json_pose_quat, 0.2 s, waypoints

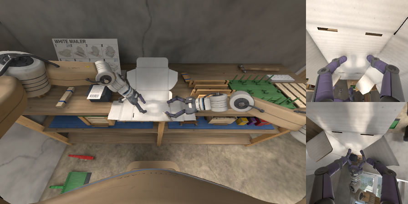R 419 -87 68, 24 83 -50, -97 19 -15, 49, tips 0 -34 146, 0 32 146. L 462 52 19, 7 -48 -88, 99 15 0, 50, tips 0 33 146, 0 -34 146. Base. Head 0 52. Camera 96 -1 533, 61 0 -79, 0 -100 0
{"right": {"position": [0.419, -0.087, 0.068], "rotation": [0.424, -0.579, 0.644, 0.264], "gripper": 0.049, "thumb": [0.000, -0.034, 0.146], "index": [0.000, 0.032, 0.146]}, "left": {"position": [0.462, 0.052, 0.019], "rotation": [0.186, 0.633, 0.734, -0.164], "gripper": 0.050, "thumb": [0.000, 0.033, 0.146], "index": [0.000, -0.034, 0.146]}, "base": [0.000, 0.000, 0.000], "head": [-0.001, 0.909]}

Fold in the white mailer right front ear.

{"right": {"position": [0.401, -0.068, 0.059], "rotation": [0.424, -0.578, 0.645, 0.264], "gripper": 0.050, "thumb": [0.000, -0.033, 0.146], "index": [0.000, 0.033, 0.147]}, "left": {"position": [0.461, 0.054, 0.008], "rotation": [0.191, 0.633, 0.734, -0.155], "gripper": 0.036, "thumb": [0.000, 0.029, 0.146], "index": [0.000, -0.023, 0.146]}, "base": [-0.001, 0.000, 0.000], "head": [-0.015, 0.905]}
